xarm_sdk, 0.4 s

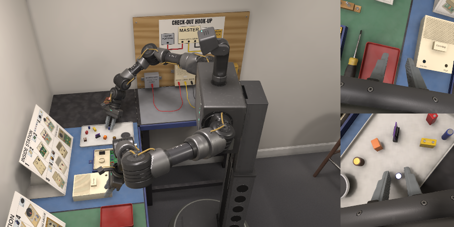R 626 -290 28, 28 42 -86, 83 -55 0, 28. L 546 283 154, 47 6 -88, 13 -99 0, 36. Base. Camera 276 1252 1382, -1 -78 -63, -100 1 0
right.set_servo_cartesian([625.9, -290.5, 28.2, -180.0, -30.4, 56.6])
right.set_gripper_position(220)
left.set_servo_cartesian([546.4, 283.3, 154.3, 179.8, -28.0, 7.4])
left.set_gripper_position(278)
base.move(0.0, 0.0, 0.0)

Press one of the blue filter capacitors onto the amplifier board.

right.set_servo_cartesian([626.0, -290.8, 28.2, -180.0, -30.4, 56.6])
right.set_gripper_position(3)
left.set_servo_cartesian([546.2, 283.3, 154.3, 179.8, -28.0, 7.4])
